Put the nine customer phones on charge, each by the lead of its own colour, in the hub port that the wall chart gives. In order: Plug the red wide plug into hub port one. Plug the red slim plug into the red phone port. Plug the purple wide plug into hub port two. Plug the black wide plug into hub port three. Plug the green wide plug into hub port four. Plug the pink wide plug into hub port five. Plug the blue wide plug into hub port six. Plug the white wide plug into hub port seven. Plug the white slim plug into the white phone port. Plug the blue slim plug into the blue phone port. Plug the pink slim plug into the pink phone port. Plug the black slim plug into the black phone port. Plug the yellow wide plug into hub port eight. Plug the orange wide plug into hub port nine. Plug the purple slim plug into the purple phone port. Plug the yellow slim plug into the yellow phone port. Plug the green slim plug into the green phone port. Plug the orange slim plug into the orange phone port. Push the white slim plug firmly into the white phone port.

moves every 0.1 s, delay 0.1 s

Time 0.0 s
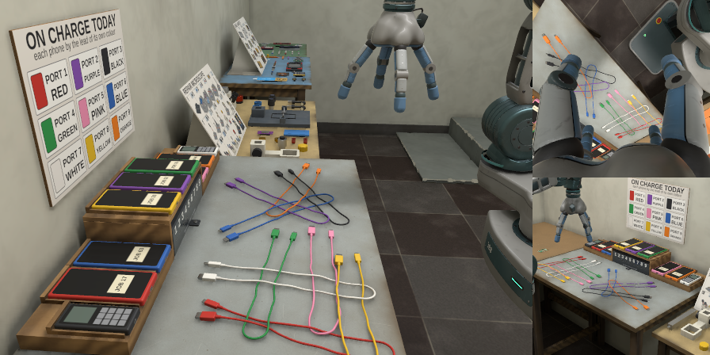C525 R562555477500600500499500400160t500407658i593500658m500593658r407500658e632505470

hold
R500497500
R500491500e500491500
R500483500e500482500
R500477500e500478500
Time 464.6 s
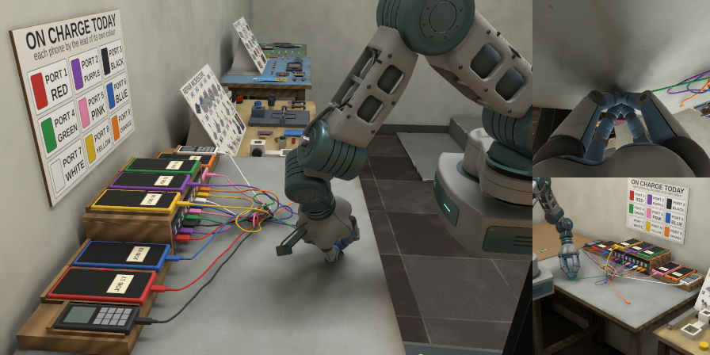C525 R534624440529582550506447584000t500491659i509500659m500508658r489500658e550511404

R501500499
R497500503500499499500
R492501507500498499500
R488501509499498499500
R486500510499498499500
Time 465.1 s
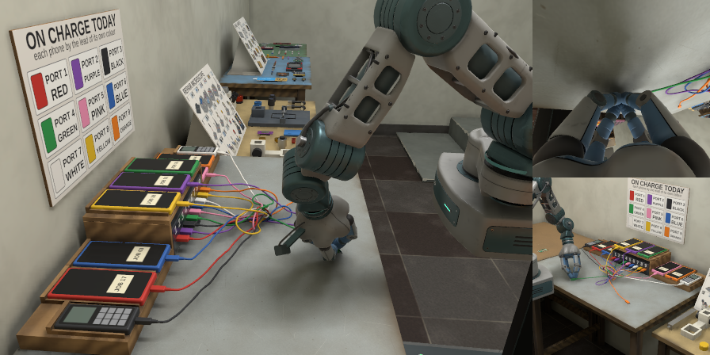C525 R532624442529581550504446584000t500491659i509500659m500508658r489500658e549511405

R487500509500498499500t500527482i462500471m500465473r536500473
R489501508500498500500t500522486i468500478m500471480r529500480
R493500505
Rt500524485i467500476m500469478r531500478
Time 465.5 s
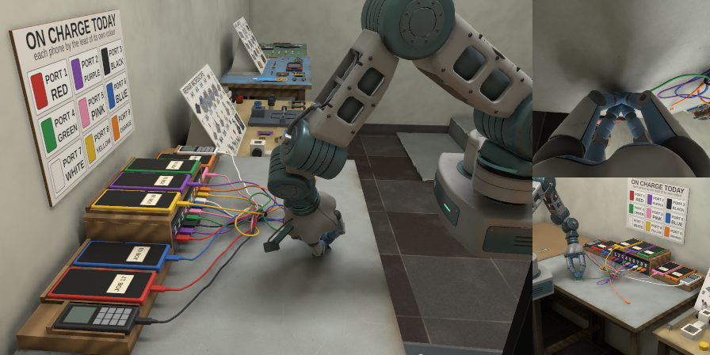C525 R527624445529581551501447585000t500491659i510500659m500508658r489500658e545513408

Rt500518489i474500483m500476485r524500485
Rt500516491i477500486m500480488r521500488
Rr520500488
Rt500509494i485500490m500487491r513500491
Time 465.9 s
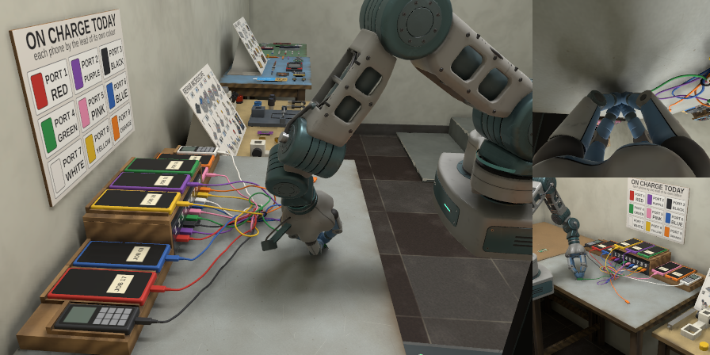C525 R526624446528582551501447585000t500491659i510500660m500509659r489500659e545513408

R500498500t500495498i500500496m500502497r499500497
R499494498t500488499i511500498m500512499r490500499
R498490496t500486500i512500499m500513500r489500500
R496484493t500491500
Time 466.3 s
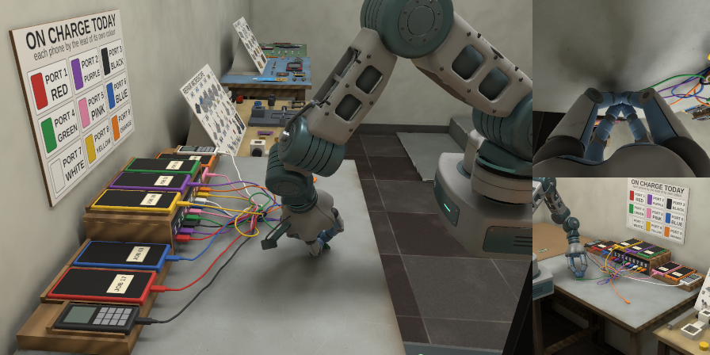C525 R526623446528582550501447585006t500487657i513500658m500512657r487500657e545512408

R496479492t500496500i505500500
R497485494m500502500
hold
hold
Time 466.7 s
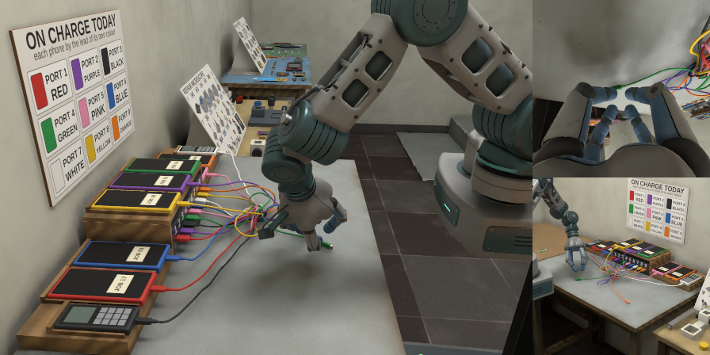C525 R524616443528582550501447585026t500478658i522500658m500522658r478500658e548508407

R500500501
hold
hold
R500500501499495501500t500502499i496500498m500496498r504500498
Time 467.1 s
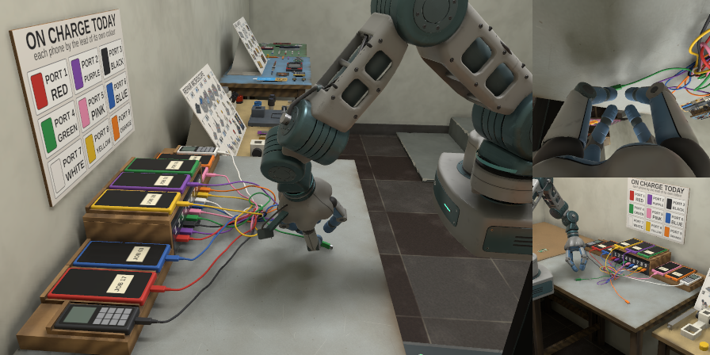C525 R524616443528582551501447585026t500478658i522500658m500522658r478500658e548508407

R500500501497490501500t500510496i485500493m500484493r516500493
R500500501496485502500t500503499i496500498m500496498r505500498
R500500502495483502500t500510496i485500493m500485493r515500493
R501501502495482502500t500499503i504500504m500504504r496500504
